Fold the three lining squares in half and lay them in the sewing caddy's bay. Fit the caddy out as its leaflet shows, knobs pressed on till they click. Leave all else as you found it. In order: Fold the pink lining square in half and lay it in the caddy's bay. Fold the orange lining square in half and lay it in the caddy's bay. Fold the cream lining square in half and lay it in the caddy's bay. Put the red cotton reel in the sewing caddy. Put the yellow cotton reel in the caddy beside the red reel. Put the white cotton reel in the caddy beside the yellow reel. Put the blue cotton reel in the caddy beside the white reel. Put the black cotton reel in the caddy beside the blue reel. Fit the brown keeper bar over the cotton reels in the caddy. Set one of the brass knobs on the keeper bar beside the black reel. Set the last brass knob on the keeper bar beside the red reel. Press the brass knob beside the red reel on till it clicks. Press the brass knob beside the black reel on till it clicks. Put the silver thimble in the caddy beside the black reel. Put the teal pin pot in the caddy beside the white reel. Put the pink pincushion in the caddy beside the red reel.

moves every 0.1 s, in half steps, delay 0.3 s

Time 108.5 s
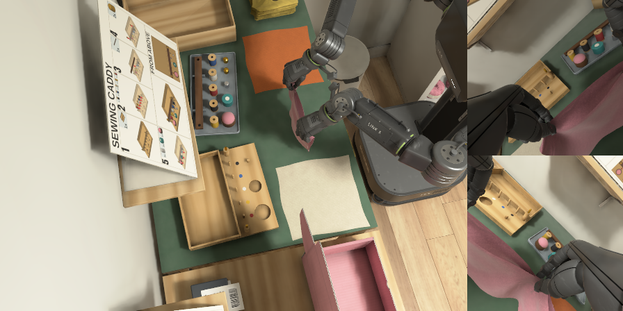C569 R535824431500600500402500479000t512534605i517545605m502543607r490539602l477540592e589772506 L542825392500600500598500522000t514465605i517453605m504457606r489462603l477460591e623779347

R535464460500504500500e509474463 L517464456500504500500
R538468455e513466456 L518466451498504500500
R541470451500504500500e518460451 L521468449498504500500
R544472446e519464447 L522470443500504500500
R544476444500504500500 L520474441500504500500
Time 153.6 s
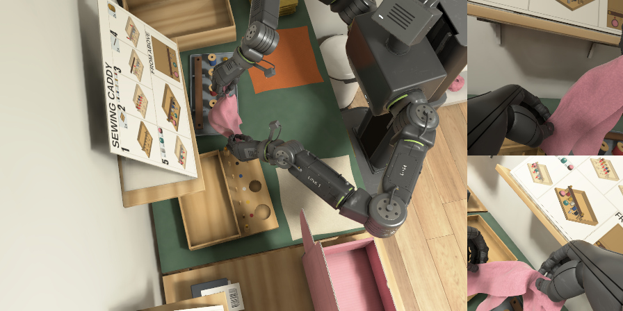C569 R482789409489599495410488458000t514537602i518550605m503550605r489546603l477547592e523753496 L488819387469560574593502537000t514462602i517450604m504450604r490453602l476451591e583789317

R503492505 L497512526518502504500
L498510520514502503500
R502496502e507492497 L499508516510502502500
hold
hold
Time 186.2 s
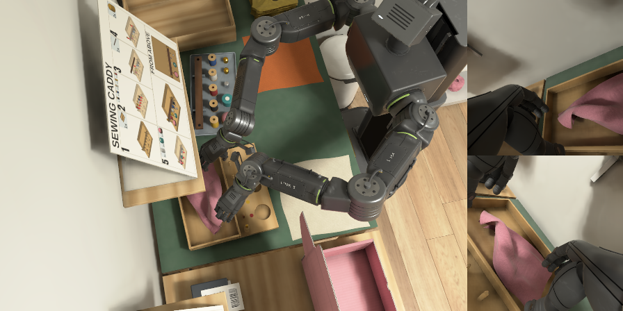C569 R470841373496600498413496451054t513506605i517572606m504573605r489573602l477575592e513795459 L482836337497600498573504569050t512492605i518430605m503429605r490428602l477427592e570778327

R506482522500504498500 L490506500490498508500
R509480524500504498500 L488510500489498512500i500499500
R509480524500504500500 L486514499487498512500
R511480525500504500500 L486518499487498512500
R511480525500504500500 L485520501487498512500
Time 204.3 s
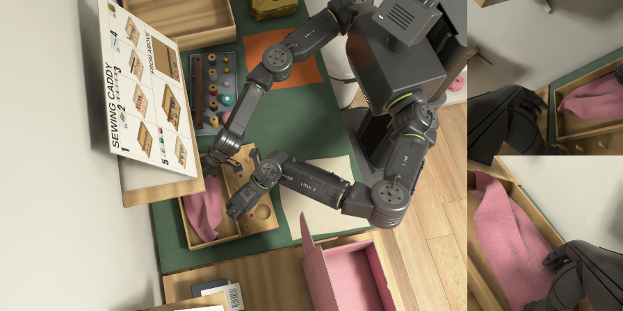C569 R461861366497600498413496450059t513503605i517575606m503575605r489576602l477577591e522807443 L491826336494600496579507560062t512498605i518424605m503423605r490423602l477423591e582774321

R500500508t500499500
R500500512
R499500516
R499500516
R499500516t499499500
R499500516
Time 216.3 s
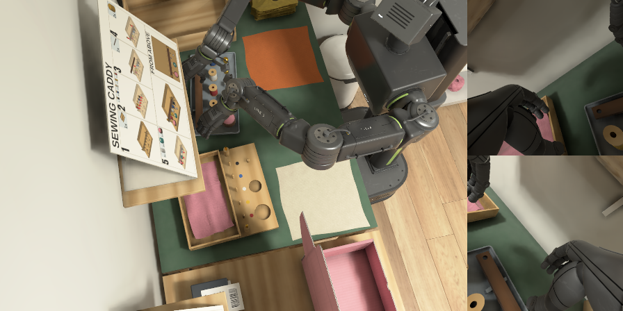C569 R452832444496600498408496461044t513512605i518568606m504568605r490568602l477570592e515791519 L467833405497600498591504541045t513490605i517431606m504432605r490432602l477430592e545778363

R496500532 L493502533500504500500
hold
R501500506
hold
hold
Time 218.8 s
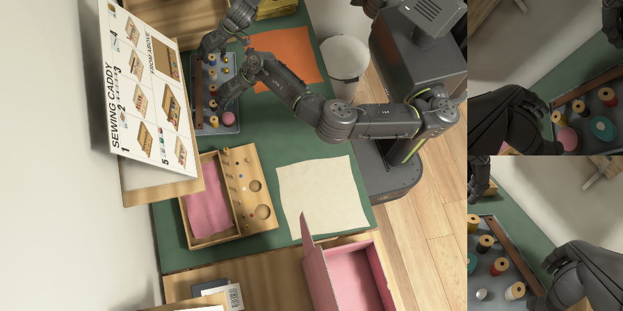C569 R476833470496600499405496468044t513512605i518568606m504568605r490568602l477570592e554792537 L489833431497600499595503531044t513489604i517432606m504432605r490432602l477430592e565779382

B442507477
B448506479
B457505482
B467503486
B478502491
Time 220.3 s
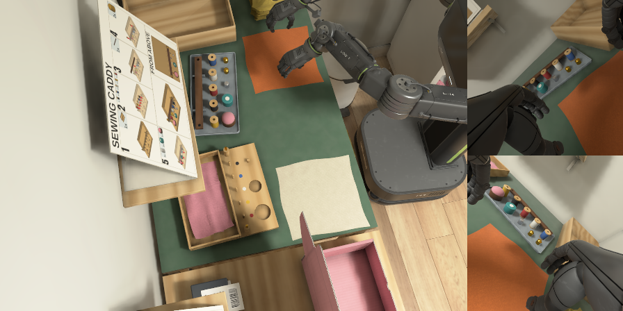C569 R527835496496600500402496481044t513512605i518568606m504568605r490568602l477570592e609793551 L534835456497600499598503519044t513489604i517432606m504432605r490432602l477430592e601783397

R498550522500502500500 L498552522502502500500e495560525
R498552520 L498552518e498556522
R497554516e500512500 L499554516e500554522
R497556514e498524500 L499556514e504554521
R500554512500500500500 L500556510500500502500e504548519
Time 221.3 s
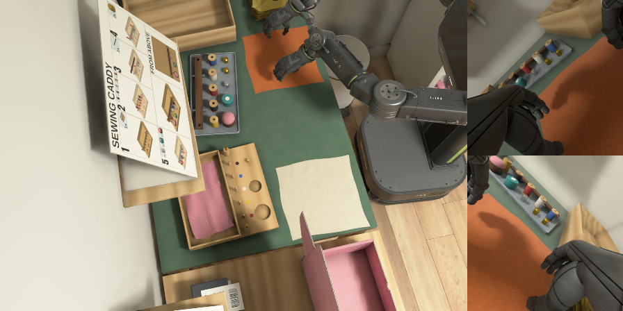C569 R525857504496600499402496482044t513512605i518568606m504568605r490568602l477570592e610801552 L532857464497600499598503518044t513489604i517432606m504432605r490432602l477430592e600804406

hold
hold
hold
R502498498 L502500498
R502502498 L504502499
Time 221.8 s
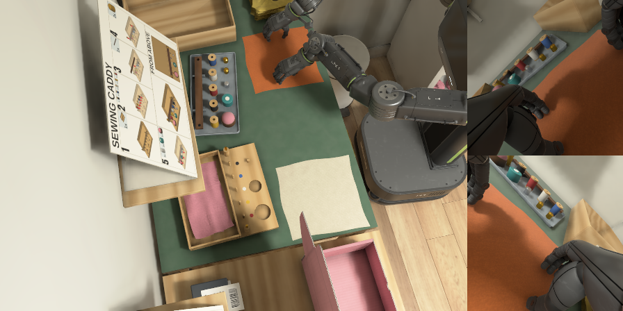C569 R525861505496600499402496482044t513512605i518568606m504568605r490568602l477570592e610803552 L532861464496600499598504518044t513489604i517432606m504432605r490432602l477430592e600806406

R504506499 L506506499
R504508499 L506508499
R504508499 L504508499
R502508498 L502506498
R502508498 L502506498
Rt500499500 Lt500501500
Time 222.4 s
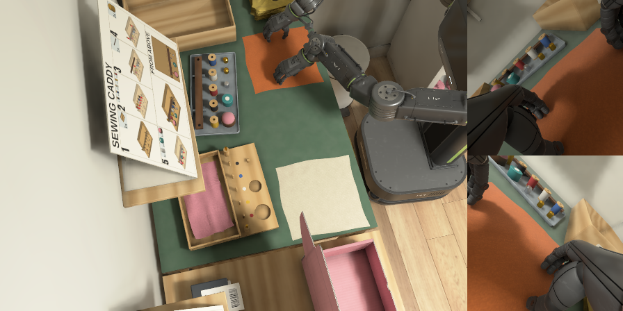C569 R525863505496600499402496482044t513512605i518568606m504568605r490568602l477570592e610803552 L532863464496600499598504518044t513489604i517432606m504432605r490432602l477430592e600806406

R502506500
Rt500498500 L500504498
R502504500
hold
Rt501500500i500498500m500498500r500498500l500498500 Lt500499501i500502500m500502500r500502500l500502500
Rt501504500m500499500r500494500l500494500 L502502498t500496500r500506500l500506500
Rt500502500m500498500r500498500l500498500 Lt500498500m500502500r500502500l500502500
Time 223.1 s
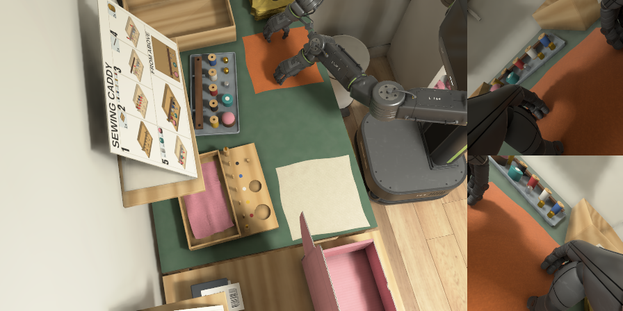C569 R525863505497600499402497482043t512512604i518568606m504568605r490568602l477570592e610803552 L532863464497600500598503518044t513489604i517432606m504432605r490432602l477430592e600807407

Rt500502500i500498500m500499500r500495500l500495500 Lt500497500i500502500r500505500l500505500
Rt500507499i500496499m500498499r500496500 Lt500493499i500504499m500502499r500504500l500504500
Rt500501500i500499500m500499500r500498500l500498500 Lt500499500i500501500m500501500r500502500l500501500
Rt500506500i500497500m500498500r500497500l500498500 Lt500494500i500503500m500502500r500503500l500503500
R500504498t500502500r500501500l500501500 Lt500498500r500499500l500499500
Ri500499500m499500500r500498500l500497500 L500504498t500497500m500501500r500503500l500503500
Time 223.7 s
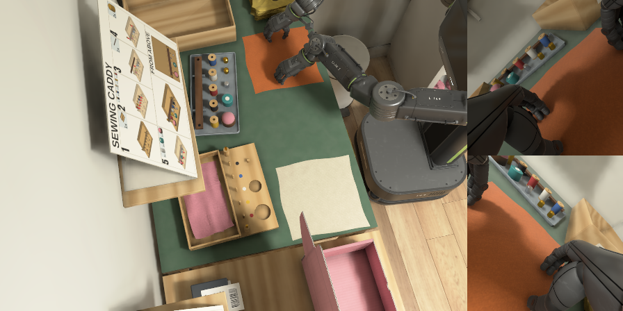C569 R525863505497600499402497482038t513514604i517564605m504565605r490562602l477563592e610803552 L533863464497600500598503518038t512486604i517436605m504435605r490439602l477437592e600807407

Rt501508499i500497499m500498500r500497500l500497500 Lt501491499i500504499m500502499r500503500l500503500
Rt500504500i500498500m500496500r500499500l500499500 Lt500495500i500502500m500503500r499500500l500501500
Rt501505500i500498500m500499500r500498500l500498500 Li500502500m500501500r500502500l500502500
Rt500502500m500499500r500502500l500502500 Lt500501500i500499500m500501500r500498500l500498500
Rt500504500r500497500l500497500 Lt500496500i500501500r500503500l500502500
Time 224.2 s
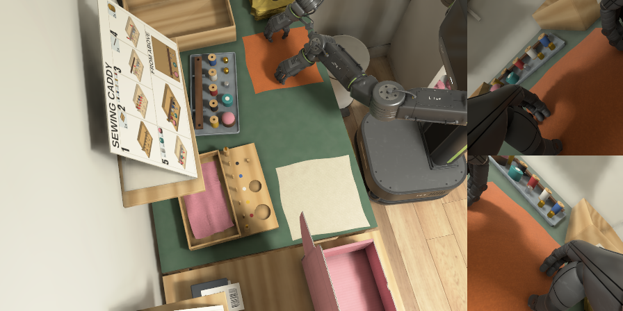C569 R526863505497600499402497482033t512516604i517560605m503563605r490559602l477561592e610803552 L533863465497600500598503518033t512484604i517440605m504438605r490441603l477440592e600807407

Rt501508499i500497500m500498500r500497500 Lt501491499i500504500m500502500r500503500l500503500
Rt500505500i500498500m500496500r500499500l500499500 L500502498t500495500i500502500m500503500r500500499l500501500
Rt501505500m500499500r500498500l500498500 Lt501494499m500501500r500502500l500503500
Rt500502500m500499500r500502500l500502500 Lt500498500m500501500r500498500l500498500
Rt501504500i500498500r500497500l500497500 L499504496t500496500i500502500r500503500l500503500
R500504500t501509498i500496499m500498499r500497500l500497500 Lt501492499i500504499m500501500r500503500
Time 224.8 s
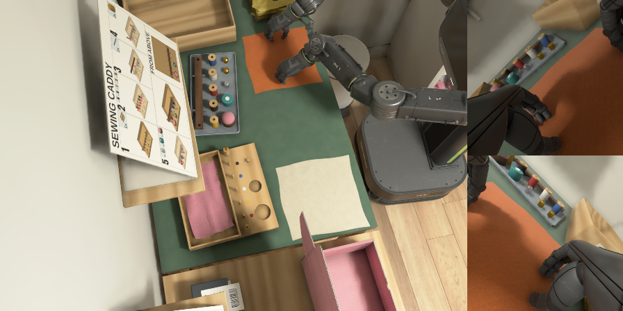C569 R525863505497600499402497482029t512517605i517558605m503559605r490557602l477558592e610803552 L533863464497600500598503518028t513482604i517442605m504441605r490443602l477442592e600807407

Rt500505500i500499500m500497500r500499500l500499500 Lt500496500i500501500m500503500r500501500l501500500
Rt501505499i500499500m500499500r500498500l500498500 Lt500495499i500501500m500501500r500503500l500502500
Rt500501501i500501501m500499501r500502500l500502500 Lt499500500i500499501m500501500r500498500l500498500
Rt500503500i500499500r500498500l500498500 Lt500496499r500502500l500502500
Rt500508499i500497500m500498500r500497500l500497500 L500502498t500492499i500502500m500501500r500502500l500502500
Rt500502500i500499500m500499500r500499500l501499500 Lt500495500i500501500m500503500r500500499l501500500
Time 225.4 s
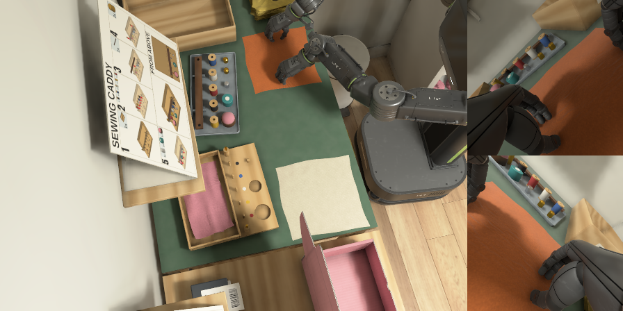C569 R525863505497600499402496482024t513520604i517556605m503557605r490555602l476557592e610803552 L533863464497600500598503518025t513480604i517444605m504443605r490445602l477443592e600807407

Rt500506499i500498500m500498500r500497500l501497500 Li500503499m500501500r500503500l500503500
Rt500502500i500501500r500502500l500502500 Lt500499500i501500500m500501500r500498500l500498500
Rt500505499i500498499r500497500l500497500 L500504498t500497500i500502500r500502500l500503500
Rt500502500i500499500m500498500r500501500l500501500 Lt501493498i500503499m500501499r500503500l500503500
R500506498t500503500m500499500r500496500l500496500 Lt500499500i500499500m500501500r500501500l500501500
Rt501508498i500497499m500498499 Lt500495499i500501500r500503500l500502500
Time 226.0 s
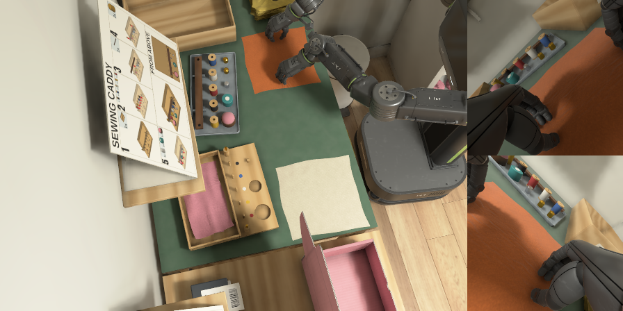C569 R525863505497600499402496482019t513523604i517554605m503555605r490553602l477555592e610803552 L533863464497600500598503518020t513477604i518446605m504444605r490447602l477445592e600807407

Rt500502500i500499500m500499500r500501500l500501500 Lt501492498i500503499m500501500
R500504500t501504499m500499500r500498500l500499500 Lt501489497i500506498m500502499r500502500
Rt501507499i500498500m500498500l500498500 Lt500502501i500499501m500499501r500498500l500498500
Rt500501500i500501500m500499500r500502500l500502500 L500502498t500501501i500499501m500500501r500501500l500501500
Rt500503500i500499500r500499500l500498500 Lt500498500i500501500m500501500
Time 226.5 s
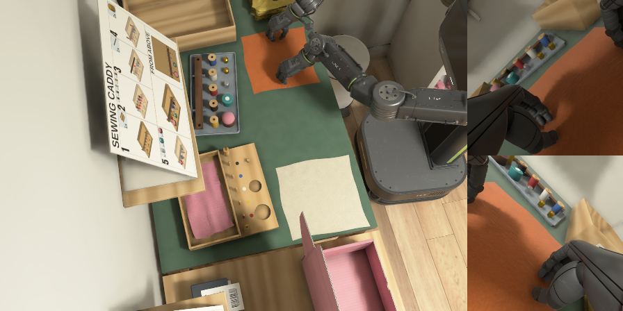C569 R525863505496600499402496482015t512525604i517552605m503553605r490551602l477553592e610803552 L533863464497600500598503518009t513470603i518450604m504446604r490451602l477448592e600807407

R502504498t500499500i500502500m500501500r500504500l500504500 Lt500493498i500504499m500503499r500503500l500503500
Rt500499501 L500504498i500504499
L500504498t500496499l500502500
Ri500501501 Lt499509503i500494502m499499502r500495500l500495500
Li500493502l500495500
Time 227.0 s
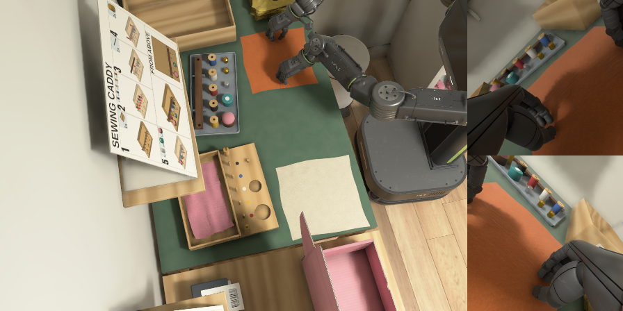C569 R525863505496600499402496482013t513527604i517552605m503553605r490552602l476554592e610803552 L532863464496600500598504518002t513465602i518453604m504448604r490452602l477450592e600807407

R500498498 L500500498i500492502
Rt500498500 Lt500508502i500493501
Lt500508502m500498501
R502500498 Lt500508502i500496501
Lt500509502
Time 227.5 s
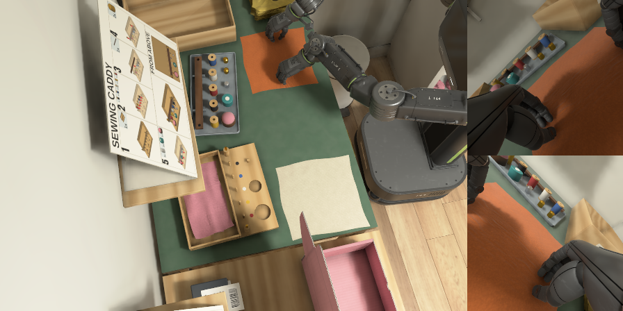C569 R525863505496600499402496482014t513526605i517553606m503553605r489553602l476555592e610803552 L532863464496600499598504518009t512469604i517447605m503449605r490447602l477446592e600807407

L504502499
Lt500510501i500499500
R502498498 L504500499i501500500m500498500
R502496498t500498501 Lt500510501e502512502
R502492498 L504496499i500502500
R502490498t500495500i500503499m500503500r500503500l500503500 L504494499t500511501i500498500m500497500r500496500l500496500
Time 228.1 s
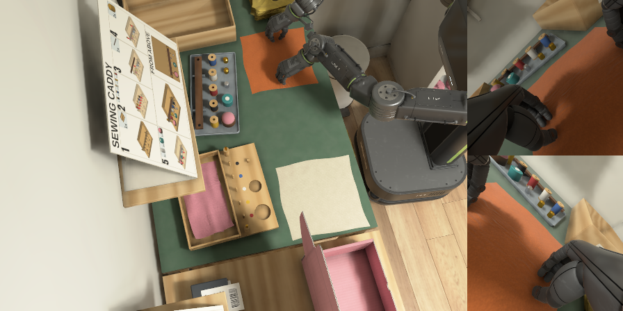C569 R525863505496600499402496482014t512526604i517553606m503553605r489553602l476555592e610803552 L532863464496600499598504518015t513473604i518445606m503447606r490447602l477446592e600807407

R502490498t500494500i500506500m500506500r500506500l500506500 L502492498t500511501i499496500m500495500r500494500l500494500
R502490498t500499500i500502500m500502500r500502500l500502500 L503490496t500505500i500497499m500498499r500496500l500496500
R500492498t500496500i500505500m500505500r500505500l500505500 L501492496t500502499i500494499m500494499r500493500l500493500
R500494498500500498500t500499500i500502500m500502500r500502500l500502500 L498494498500500498500t500496500i500498500m500498500r500497500l500497500
R498498498t500493500i500508500m500508500r500508500l501508500 L496498497t500501499i500493500m500492500r500492500l500492500
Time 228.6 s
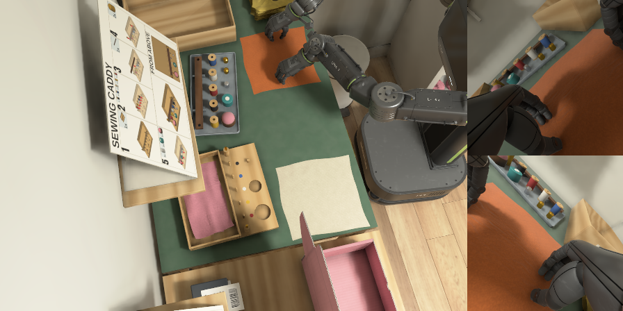C569 R525861505496600499402496482024t512521605i517557606m503557605r489558602l476559592e610803552 L532862464496600499598504518031t513486605i518442606m503442605r489442602l477441592e600807406

R496498499t500490500i500510500m500510500r500510500l501509500 L495498497t500505500i500492500m500492500r500492500l500492500
R494500499 L493500496
R494498499l500505499 L493500496m500496500
R496500499 L495500497
L496498497
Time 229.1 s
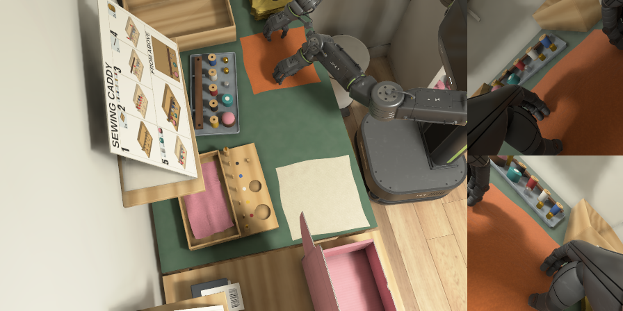C569 R524861505497600499402497482043t512512605i517567605m503567605r489568603l477569592e609802552 L531861464498600499598503518043t513489605i518433605m503433605r489432602l476430592e601807407

L499498496
R500498498
hold
hold
hold
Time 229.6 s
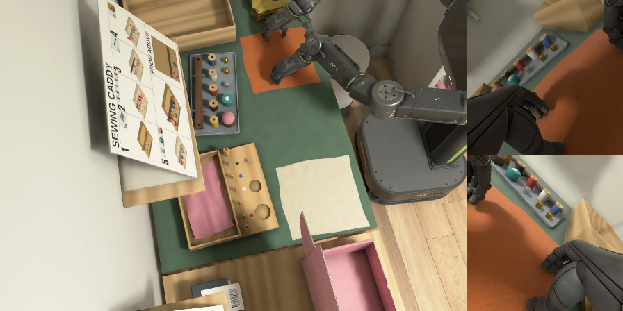C569 R523861505497600499402497482046t512510605i517569605m503569605r489569602l477571591e609803551 L530862464497600499598503518046t513490605i518432605m503431605r489431602l476430592e601808408

L502500498500500498500
R502502498500500498500 L504502499
R500506498 L506506499
R500510498 L506508499
R500512498 L504510499
R502510498 L504508499
R502510498
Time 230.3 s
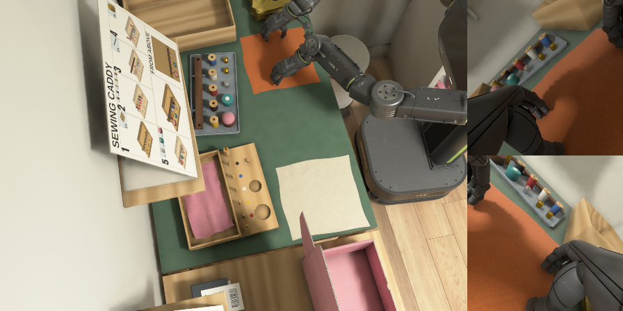C569 R523862505498600500402498482046t512510605i517569605m503569605r489569602l477571591e608803550 L530862464498600500598502518046t513490605i518432605m503431605r489431602l476430592e601808408

hold
R502508498t501499500 L500506498
L500504498
Rt502499500 Lt500502500
R500506500
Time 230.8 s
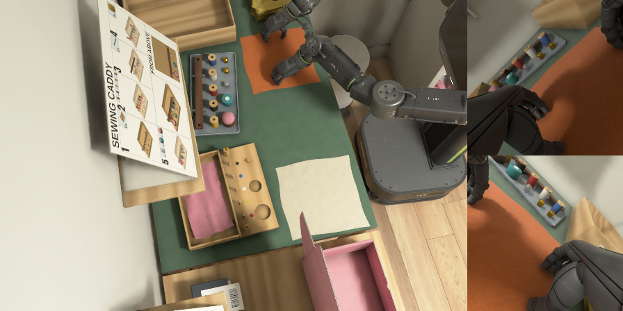C569 R523863505498600500402498482046t512510605i517569605m503569605r489569602l477571591e608803550 L530863464499600500598501518045t513489604i518432605m503431605r489431602l476430592e601808408

Lt500502500
R502506498
R502506498t502500500
Lt500502500
hold
Rt503500500 Lt500503501
R502506498500502500500 L500506498500500500500
R502506498500502498500 L500506498500500498500
R502508498t503500501 L502506498
hold
R502508498500500500500
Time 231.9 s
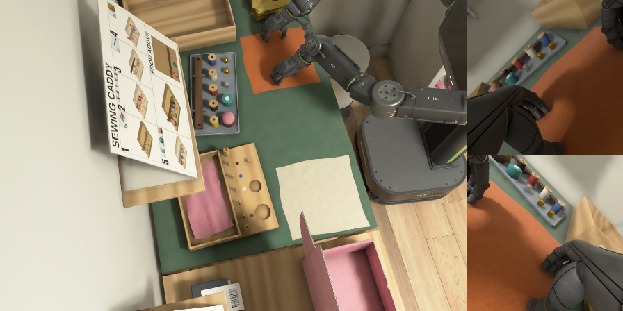C569 R523863505499600500402499482046t512510604i517569605m503569605r489569602l477571591e608803550 L530863464499600500598501518045t513490605i518432605m503431605r489431602l476430592e601808409

Rt501502500i500499500r500495500l500495500 Lt500499500i500501500r500504500l500504500
Rt501507500i500496500m500498500r500494500l500494500 Lt500494499i500504500m500502500r500506500l500506500
Rt501512499i500494500m500497500 L502508498t500489499i500506500m500503500
Rt501513499i500493500 Lt501488498i500506499m500504499
R500506500t502514498i500494499m500497499r500498500l500498500 L500506498t501488498i500506499m500505499r500503500l500502500
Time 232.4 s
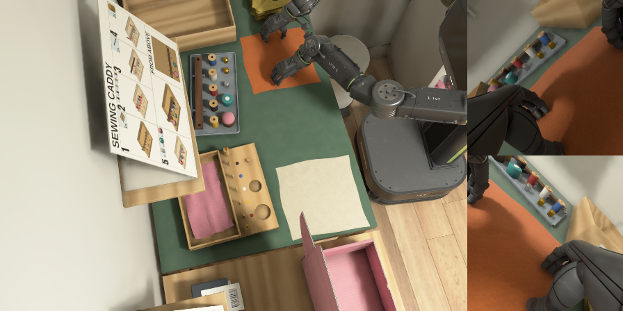C569 R523863505499600500402499482046t512510604i517568605m503569605r489566603l477567591e608803550 L530863464500600500598500518044t513489605i518433605m503431605r489434602l476433592e601808409

R500508500t502512498i500494499m500496500r500497500l500497500 Li500505500m500505500r500504500l500503500
Rt501510498i500493499m500495500r500496500l500496500 Lt501490499i500505500m500504500r500504500l501504500
Rt500504499r500496500l500496500 L502506498m500503500r500503500l501504500
Rt500500501i500496500r500496500l500496500 Lt500498500m500503500r500503500l500504500
Rt500497501r500497500l500497500 L504508499t499501500r500504500l500504500
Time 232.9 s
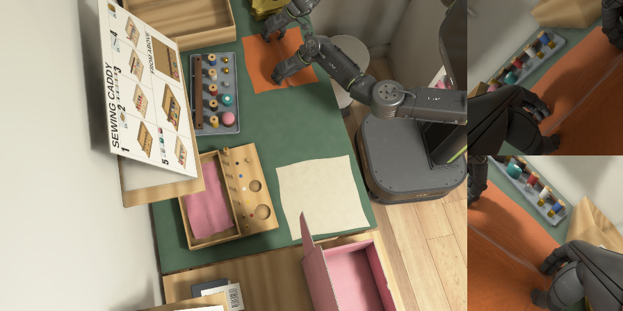C569 R523863504499600500402499482026t513525603i517562605m503564605r489561603l477563591e608803550 L530863464500600500598500518025t514477603i518440605m503437604r489440602l477438592e601809409

Rt500496501i500498500 Lt499503501
Rm500498500r500498500l500498500 Lt499504501i500502500
hold
Rt500497501i500498500
Lt499504501i500501501m500500501
Rt499496501
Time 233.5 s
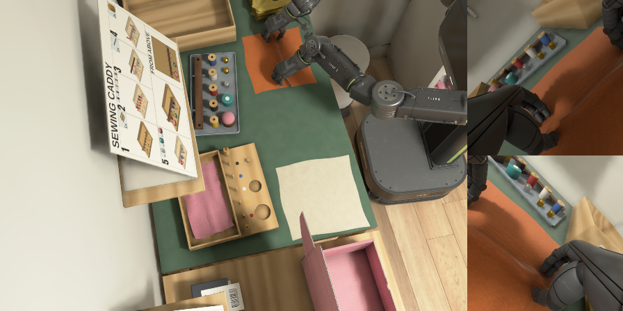C569 R523863504498600500402498482025t513524603i517561605m503561605r490556603l477557591e608803550 L530863464499600500598501518023t513476603i518441605m503440604r490445602l477443592e601809409

L504506499500500500500r500501500l500501499
R504508501500500500500i500498500 Li500501500m500501500
Rt500495501i500499500r500502500l500502500 L502506498t500503501i500500499m501500500r500498500l500498500
Ri500498500r500505500l500504500 Li499500500m500501500r500496500l500495500
Rt499494501 L504504501500500500500i500499500r500495500l500495500
Rt499497501i500496500m500497500r500501500l500501500 Lt500501500m499500500r500499500l500499500
R504506499502500500500t500500501i500498499m500500501r500497500l500497500 Lt500496500i500502500m500502500r500503500l500504500
